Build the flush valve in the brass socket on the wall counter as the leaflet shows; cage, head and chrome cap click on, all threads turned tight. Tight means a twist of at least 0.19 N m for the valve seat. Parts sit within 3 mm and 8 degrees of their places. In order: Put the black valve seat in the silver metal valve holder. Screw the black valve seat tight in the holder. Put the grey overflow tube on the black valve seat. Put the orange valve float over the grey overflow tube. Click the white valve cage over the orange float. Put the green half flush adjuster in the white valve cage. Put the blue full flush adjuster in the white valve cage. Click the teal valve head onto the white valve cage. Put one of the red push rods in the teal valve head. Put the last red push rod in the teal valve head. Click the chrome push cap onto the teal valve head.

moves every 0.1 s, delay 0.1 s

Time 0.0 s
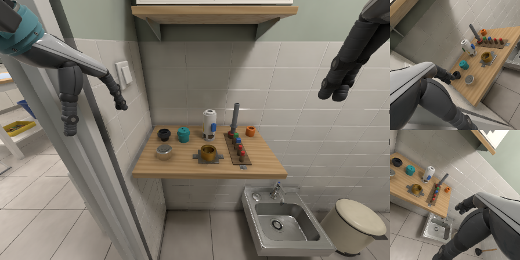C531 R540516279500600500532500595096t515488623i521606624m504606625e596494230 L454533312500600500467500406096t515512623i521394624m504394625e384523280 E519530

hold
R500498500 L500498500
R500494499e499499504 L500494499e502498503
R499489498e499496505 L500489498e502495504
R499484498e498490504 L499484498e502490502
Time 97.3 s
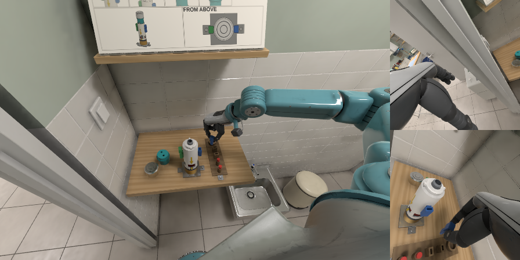C546 R517608341501600500421501561006t515530624i516558626m507545563e606551306 L408526241500600500547500412096t515512623i521394624m504394625e375521182 E472545

R492486495500519500500
R492488495500519500500e487500511
R492490495500520500500
R491492494500520500500
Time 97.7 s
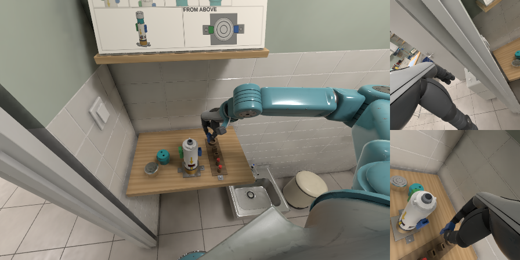C546 R514602339500600500442500581006t515530624i516558626m507545563e602551309 L408526241500600500547500412096t515512623i521394624m504394625e375521182 E472545

R490494493500519500500
R489497492500519500500
R489501492500519500500
R489504491499518500500
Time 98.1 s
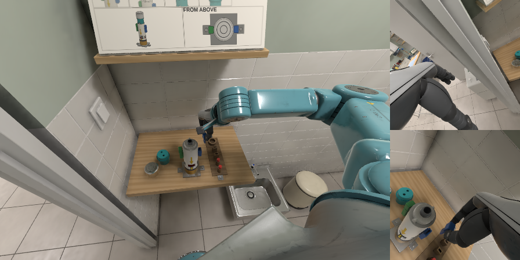C546 R509600336500600500468500595006t515530624i516558626m507545563e593554315 L408526241500600500547500412096t515512623i521394624m504394625e375521182 E472545

R490504492500514499500
R493503494500510499500
R496502497500506500500
hold
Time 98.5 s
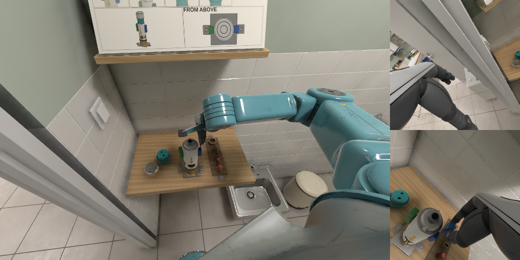C546 R506601333500600499486501599006t515530624i516558626m507545563e582559320 L408526241500600500547500412096t515512623i521394624m504394625e375521182 E472545

hold
hold
R501508500499500499500
R502515500497501499500
R501518500498501500500
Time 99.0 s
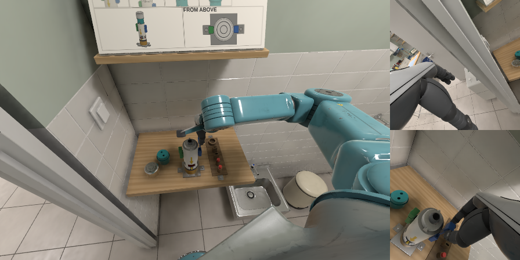C546 R506603333500600499488501599006t515530624i516558626m507545563e582560320 L408526241500600500547500412096t515512623i521394624m504394625e375521182 E472545

R500518500e502504498
R500517499
R500514500
R500509500
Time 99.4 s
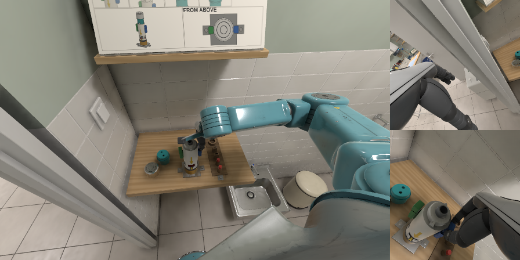C546 R506610333500600497488503599006t515530624i516558626m507545563e582562319 L408526241500600500547500412096t515512623i521394624m504394625e375521182 E472545

hold
hold
Ri502487495
Rt501510498i502492498m500499503
Rt500493502i499513502m499499523
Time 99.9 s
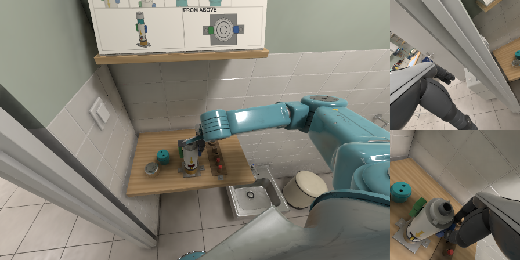C546 R506613333500600497489503599006t515531624i516558626m507545563e582563319 L408526241500600500547500412096t515512623i521394624m504394625e375521182 E472545

Rt500474502i501527502m497521552
Rt499465500i502537500m496555557
Rt500464497i505534497m497556538
Ri505522496m500539512
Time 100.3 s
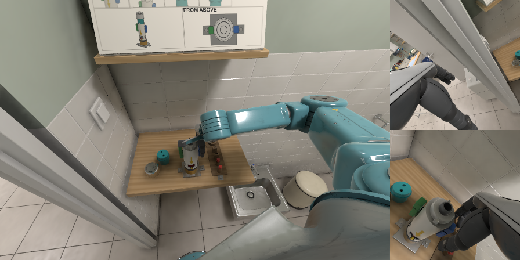C546 R506613333500600497488503599062t515504626i517588628m503574622e582563319 L408526241500600500547500412096t515512623i521394624m504394625e375521182 E472545

Ri503512497m501517500
Rm501511500
hold
hold
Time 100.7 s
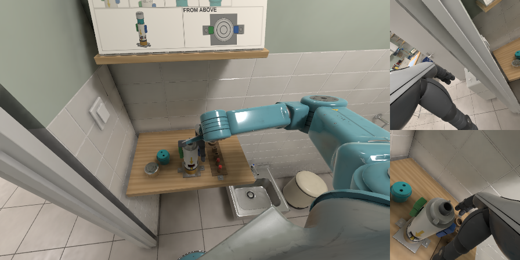C546 R506613333500600497488503599096t515488623i521605624m504604625e582563319 L408526241500600500547500412096t515512623i521394624m504394625e375521182 E472545

hold
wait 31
R500488500t500504501i500497501m500499500
R498476499t500510501i500491501m500493500
R490470498m500488500
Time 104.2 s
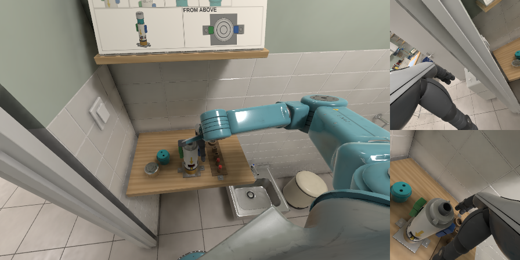C546 R506612333500600497488503599096t515488623i521606624m504606625e582562319 L408526241500600500547500412096t515512623i521394624m504394625e375521182 E472545

R478472497t500508501i500494500m500489500
R463484497501501500500i500496500m500495500
R452500498t500504501i500498501m500501500e447505511
R452518502501501500500t500509501i500495501m500499500e451509506
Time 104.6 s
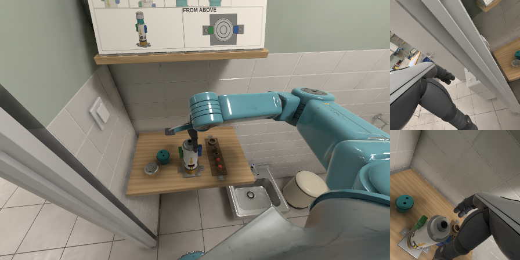C546 R497600332500600497489502599081t515499624i521596625m504595625e571560324 L408526241500600500547500412096t515512623i521394624m504394625e375521182 E472545

R457530507t500502500i500498500
R462538512501500500500t500506500i500495500m500496500
R466541516t501511500i500492500m500494500
R469542518501500501500t500496500i500502500m500499500
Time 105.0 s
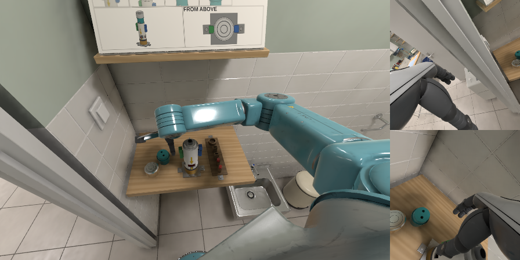C546 R480609334500600498490502599074t515504625i521592626m504594625e552565324 L408526241500600500547500412096t515512623i521394624m504394625e375521182 E472545

R472541518t500493499m500502500
R478534515m500503500e480510492
R485524511502499501500
R492512506
